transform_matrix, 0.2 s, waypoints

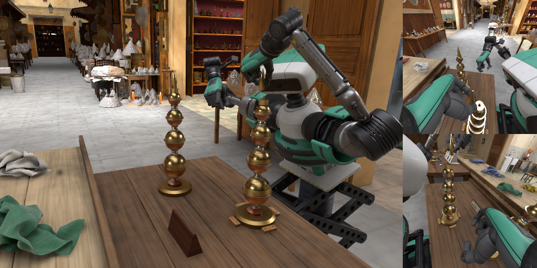R 364 -150 331, -30 30 -91, 71 70 -1, 23, tips 16 20 107, 16 74 107, 7 44 74, -10 40 66, -21 39 59. L 408 134 473, -50 -29 -82, -50 87 0, 7, tips 15 -32 124, 15 -62 125, 7 -45 63, -10 -43 56, -22 -42 51. Base. Camera 950 877 578, -41 -87 -29, -91 42 2
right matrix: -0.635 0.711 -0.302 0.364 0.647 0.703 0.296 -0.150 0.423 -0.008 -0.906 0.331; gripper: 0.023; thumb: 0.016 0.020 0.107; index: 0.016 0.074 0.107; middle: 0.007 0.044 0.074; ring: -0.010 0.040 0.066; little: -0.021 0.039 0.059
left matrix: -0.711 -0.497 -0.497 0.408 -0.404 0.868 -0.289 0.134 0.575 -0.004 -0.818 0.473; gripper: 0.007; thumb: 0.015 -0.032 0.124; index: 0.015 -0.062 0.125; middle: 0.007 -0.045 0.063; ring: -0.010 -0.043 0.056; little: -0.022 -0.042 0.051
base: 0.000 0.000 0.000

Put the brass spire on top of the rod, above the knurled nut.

right matrix: -0.635 0.711 -0.302 0.364 0.647 0.703 0.296 -0.150 0.423 -0.007 -0.906 0.331; ring: -0.010 0.040 0.065
left matrix: -0.703 -0.497 -0.509 0.397 -0.412 0.868 -0.277 0.127 0.580 0.015 -0.815 0.471; gripper: 0.000; thumb: 0.016 -0.046 0.120; index: 0.017 -0.049 0.121; little: -0.021 -0.041 0.052
